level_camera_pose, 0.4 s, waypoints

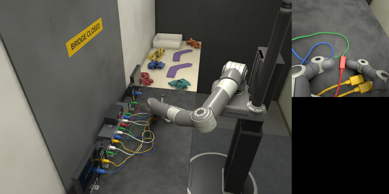R 123 1036 1266, 41 68 61, 88 -11 -46, 22, tips 0 -23 158, 30 125 157, 0 22 161, -30 125 157. Camera 1047, -2 58 82, 100 3 0
R531759566541568561588489454022t500500500i500500500m500500500r500500500

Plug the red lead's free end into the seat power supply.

R530759563547568557583488446024t500499500i500501499
